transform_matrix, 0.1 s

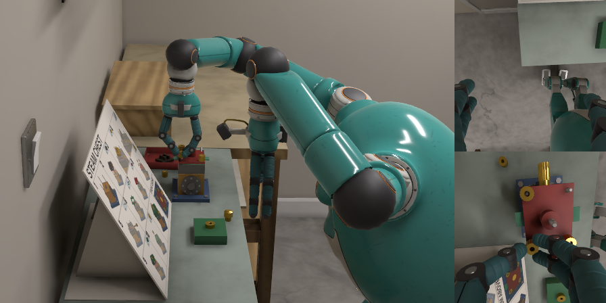R 500 -121 125, -1 0 -100, -100 -7 1, 5, tips 0 -12 145, 12 10 146, -12 10 146. L 316 309 220, 0 -1 -100, 0 -100 1, 126, tips 0 75 145, 12 -74 147, -12 -74 147. Camera 350 1574 792, 2 -93 -36, -100 -4 4
right matrix: 0.068 -0.998 -0.011 0.500 -0.998 -0.068 -0.002 -0.121 0.001 0.011 -1.000 0.125; gripper: 0.005; thumb: 0.000 -0.012 0.145; index: 0.012 0.010 0.146; middle: -0.012 0.010 0.146
left matrix: 1.000 0.001 0.001 0.316 0.001 -1.000 -0.007 0.309 0.001 0.007 -1.000 0.220; gripper: 0.126; thumb: 0.000 0.075 0.145; index: 0.012 -0.074 0.147; middle: -0.012 -0.074 0.147

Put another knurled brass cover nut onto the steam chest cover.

right matrix: 0.068 -0.998 -0.012 0.500 -0.998 -0.068 -0.002 -0.121 0.001 0.012 -1.000 0.124; gripper: 0.000; thumb: 0.000 -0.005 0.142; index: 0.012 0.005 0.144; middle: -0.012 0.004 0.144
